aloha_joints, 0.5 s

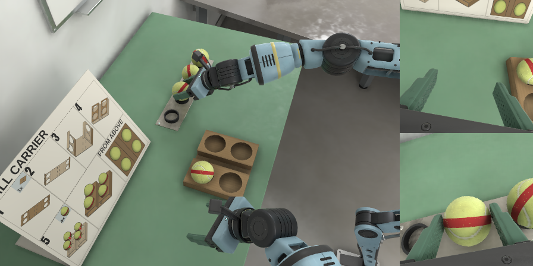R joints 119 9 -119 31 -105 34 53, 856 -228 51, 76 -11 -64, -15 -99 0, 64. L joints 129 51 -101 103 -120 50 49, 662 239 131, 69 -17 -71, -26 -97 -2, 79. Torso joints 351. Base. Camera 581 549 904, 16 -58 -80, -97 -26 -1
[2.249, 0.897, -1.766, 1.799, -2.094, 0.880, 0.864, 0.72, 2.082, 0.153, -2.078, 0.541, -1.829, 0.586, 0.927, 0.58, 0.351, 0.000, 0.000, 0.000]

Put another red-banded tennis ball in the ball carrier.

[2.249, 0.897, -1.766, 1.800, -2.094, 0.880, 0.864, 0.72, 2.094, 0.160, -2.076, 0.555, -1.829, 0.595, 0.928, 0.54, 0.351, 0.000, 0.000, 0.000]
